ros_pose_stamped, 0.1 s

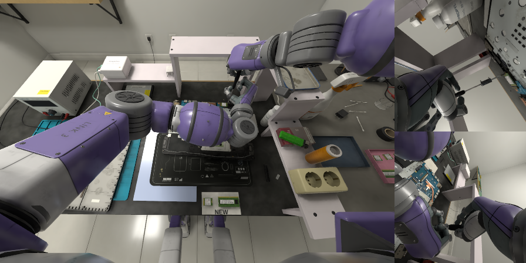R 537 -140 203, 55 -21 -81, 36 93 0, 5, tips 14 36 124, 24 58 125, 6 55 125, -10 43 56. L 549 -135 142, 90 43 -11, -44 89 -9, 8, tips 18 -30 106, 18 -64 108, 6 -44 74, -10 -40 65. Base. Head 0 63. Camera 163 -1 502, 46 0 -89, 0 -100 0
right_pose: {position: {x: 0.5365, y: -0.1402, z: 0.2030}, orientation: {x: 0.174, y: 0.934, z: -0.057, w: 0.305}}
right_gripper: {position: 0.0054}
right_thumb: {thumb_x: 0.0141, thumb_y: 0.0362, thumb_z: 0.1238}
right_index: {index_x: 0.0235, index_y: 0.0581, index_z: 0.1252}
right_middle: {middle_x: 0.0061, middle_y: 0.0551, middle_z: 0.1246}
right_ring: {ring_x: -0.0098, ring_y: 0.0431, ring_z: 0.0557}
left_pose: {position: {x: 0.5486, y: -0.1349, z: 0.1423}, orientation: {x: -0.197, y: 0.718, z: 0.120, w: 0.657}}
left_gripper: {position: 0.0085}
left_thumb: {thumb_x: 0.0177, thumb_y: -0.0305, thumb_z: 0.1062}
left_index: {index_x: 0.0177, index_y: -0.0641, index_z: 0.1080}
left_middle: {middle_x: 0.0063, middle_y: -0.0439, middle_z: 0.0739}
left_ring: {ring_x: -0.0103, ring_y: -0.0404, ring_z: 0.0655}
base: {forward: 0.0000, left: 0.0000, turn_left: 0.000}
head: {pan: -0.001, tilt: 1.099}

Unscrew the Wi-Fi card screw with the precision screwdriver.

right_pose: {position: {x: 0.5362, y: -0.1406, z: 0.1975}, orientation: {x: 0.057, y: 0.950, z: -0.019, w: 0.306}}
right_gripper: {position: 0.0000}
right_thumb: {thumb_x: 0.0162, thumb_y: 0.0564, thumb_z: 0.1162}
right_index: {index_x: 0.0219, index_y: 0.0461, index_z: 0.1206}
right_middle: {middle_x: 0.0062, middle_y: 0.0481, middle_z: 0.1214}
right_ring: {ring_x: -0.0098, ring_y: 0.0427, ring_z: 0.0557}
left_pose: {position: {x: 0.5493, y: -0.1345, z: 0.1413}, orientation: {x: -0.198, y: 0.718, z: 0.121, w: 0.656}}
left_gripper: {position: 0.0090}
left_thumb: {thumb_x: 0.0178, thumb_y: -0.0303, thumb_z: 0.1062}
left_index: {index_x: 0.0174, index_y: -0.0645, index_z: 0.1079}
left_middle: {middle_x: 0.0063, middle_y: -0.0440, middle_z: 0.0741}
left_ring: {ring_x: -0.0103, ring_y: -0.0404, ring_z: 0.0656}
head: {pan: -0.002, tilt: 1.097}
